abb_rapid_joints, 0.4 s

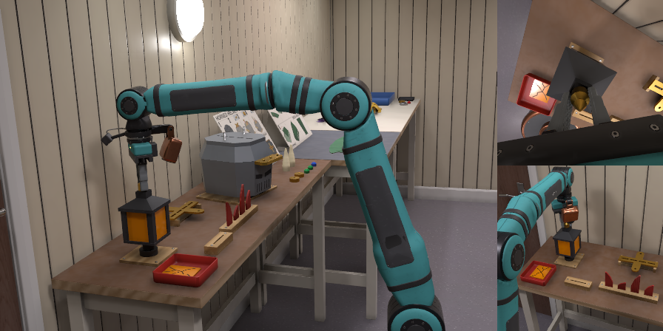R joints -20 12 82 0 86 148, 742 252 210, 0 0 -100, 79 -61 0, 27. Camera -378 1415 641, 54 -81 -24, -84 -54 -4
MoveAbsJ [-20.3,12.4,81.6,0.0,85.7,148.0], vmax, fine, tool0;
g_MoveTo 26.9;

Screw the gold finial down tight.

MoveAbsJ [-20.2,12.4,81.6,0.0,85.7,152.3], vmax, fine, tool0;
g_MoveTo 0.0;
